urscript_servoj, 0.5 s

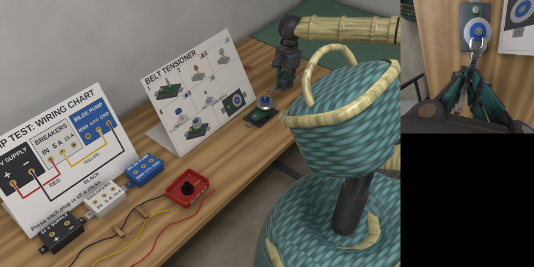R joints 145 70 31 104 -75 -81 -57, 659 -541 947, 0 0 -100, 99 -16 0, 13. Torso joints 556. Base. Camera -140 439 1874, 59 -43 -69, -63 -78 -6
servoj([2.5273, 1.2149, 0.5432, 1.8166, -1.3131, -1.4059, -0.9871])
rq_move(226)
set_torso([0.556])
set_base([0.000, 0.000, 0.0000])

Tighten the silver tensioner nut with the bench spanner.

servoj([2.5126, 1.2112, 0.5370, 1.8204, -1.3180, -1.3843, -0.9820])
rq_move(254)
